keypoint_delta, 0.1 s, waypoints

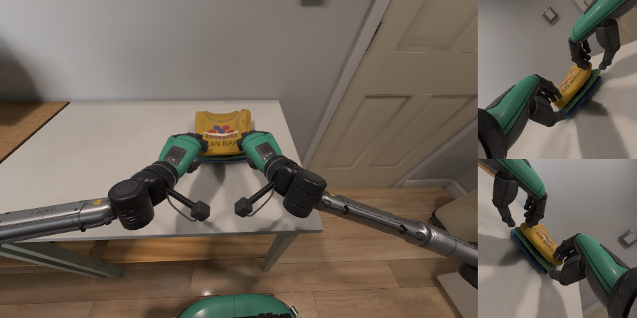R 25 351 329, -15 80 59, -43 -59 69, 24, tips 15 27 124, 21 66 125, 4 67 125, -13 67 121, -28 69 109. L -101 349 317, 7 79 60, -32 59 -74, 25, tips 15 -27 124, 21 -67 125, 4 -67 126, -13 -67 122, -28 -69 109. Base. Camera 421, 1 75 66, 100 -1 0

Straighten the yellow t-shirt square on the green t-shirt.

R503489495502502499498496505t500499500i500501500m500500500r500500501l500499500 L497490495499502499501496505t499501500i500500500m500500500r500500500l500501501
